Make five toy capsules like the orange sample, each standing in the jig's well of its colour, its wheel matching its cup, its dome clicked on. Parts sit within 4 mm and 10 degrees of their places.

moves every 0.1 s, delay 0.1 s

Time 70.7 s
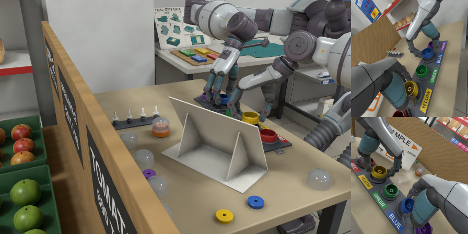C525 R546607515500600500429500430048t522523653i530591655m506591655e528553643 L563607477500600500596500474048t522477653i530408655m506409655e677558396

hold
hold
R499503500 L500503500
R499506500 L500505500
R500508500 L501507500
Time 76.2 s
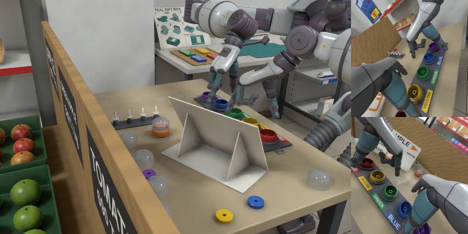C525 R545605515500600500429500430080t521489652i522625654m509554593e528552643 L563604476500600500596500474084t521513652i522372653m508446593e677557396

R490495496499499500500t500505501 L493499502t500493501i500505501
R485494494499497500500t500508502i500495501m500500497 L490499502500500501500t500496501i500504501
R480494493499497500500t500503500i500503499m499500500 L487499503t500495502i500508502m500500499e489498501
R475494491499496501500t500503499i500503498m500500501 L484498503t500498500i500503500m500500501e485497502
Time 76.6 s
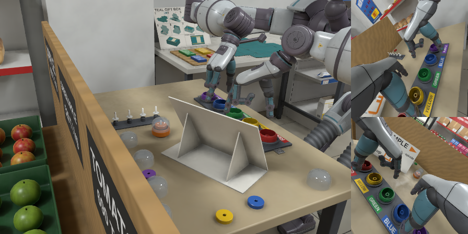C525 R541603513500600499431499428067t521497654i521615657m509554592e528552644 L560604477500600500596500474075t521507653i522377654m508446593e673557396

R472495490499496501500t500500499i500503498 L482497504t500496500i500505500e483497502
R469495489499496501500t500503500i500499498 L479497504501500501500t500495499m500500501e482498503
R468496488499495501500i500507498m500500499 L477498505i500504500e479499504
R467496488499495501500t500507501i500502500m500500497 L475497505500500502500t500497500i500505500e479499504
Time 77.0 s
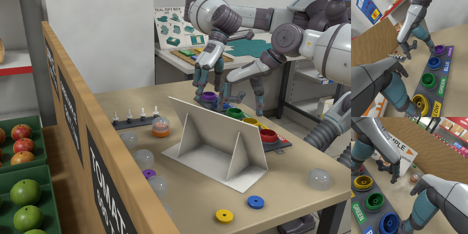C525 R529600508499600499435498424064t522499653i521613657m509554593e528552643 L552603479499600501596501474067t522501653i522383655m508446593e665556398

R467497488499495500500t500502500i500506499m500500499 L474497505t500495500e477500505
R467497488498495500500t500503499i500499499m500500501 L474497506500500502500t500495500i500504500e477498506
R467498488498495501500t500503500i500496499 L473498506i500504500
R468497488498496501500i500492499 L473497505t500496500i500504500
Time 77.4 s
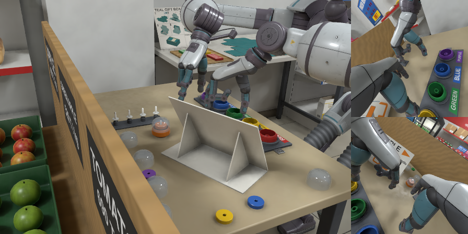C525 R515599503499600498441498419062t522504653i521618655m509554592e527553640 L541602481497600501596503474059t522496653i522389655m508446593e655555400

R468498488499496501500t500505500i500490500e498500491 L474498506500500501500t500496500i500504500
R467498488499495501500t500503499i500489498 L474498505501500502500t500496500i500505500
R467498488498495501500t500505499i500495500 L474498505t500496500
R468501488498495501500t500504499i500496498 L474499505500500502500t500496500i500505497
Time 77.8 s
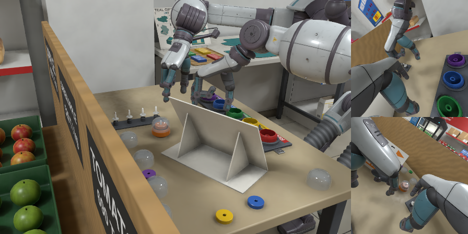C525 R501598498499600496447496415050t522509653i521605654m509554593e526554635 L530601483496600502596504474052t522492653i522394655m508446593e645555403

R467500488498496502500t500505497i501495493 L473498506t500496498i500505494
R467500488499496501500t500506493i501494492e497501485 L474499506500500502500t500496497i500505492
R468499488499495501500t500504493i501496492 L474499505t500495494i500504492e481500508
R468499488499495501500i501497492 L474499505500500502500t500496493i501504492e481498509
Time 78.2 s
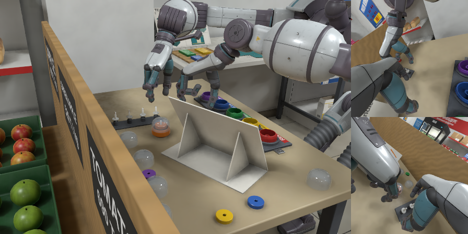C525 R487598492498600495453494412040t522516648i522598647m509554593e525555628 L518600486495600502596506473043t522487651i522401648m508446593e636556407

R468500487498495501500t501502494i501496492 L474498505t501496492i502504492
R467501488498496501500t502506490i502496492 L474500506500500502500t502495490i502504492
R467503488499496502500i501496495 L473501505t501495491i501504494
R467502488499495502500t501505492i501496497 L473501505t501495491i501504496
